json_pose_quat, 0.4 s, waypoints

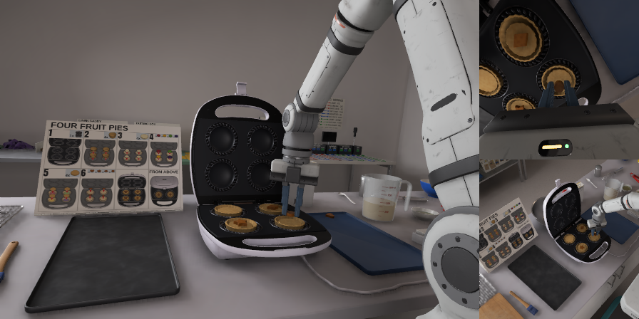R 524 -45 101, 0 1 -100, -61 -79 0, 19. Base. Camera -102 352 327, 92 -37 -15, -36 -93 7
{"arm": {"position": [0.524, -0.045, 0.101], "rotation": [0.003, -0.946, 0.325, 0.002], "gripper": 0.019}, "base": [0.000, 0.000, 0.000]}

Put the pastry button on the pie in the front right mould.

{"arm": {"position": [0.525, -0.045, 0.100], "gripper": 0.017}}
